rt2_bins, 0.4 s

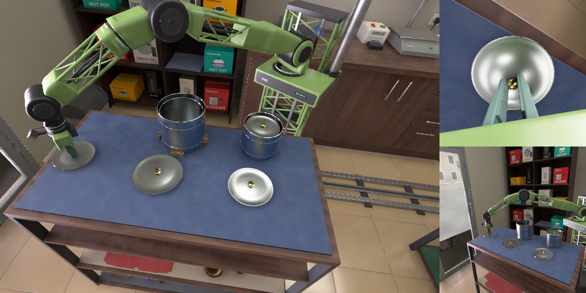R 1066 -374 914, 0 0 -100, -30 -95 0, 19. Base. Camera 1205 392 1610, -57 -39 -72, -62 78 6

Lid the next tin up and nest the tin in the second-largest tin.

0 117 140 159 128 128 128 254 128 128 128
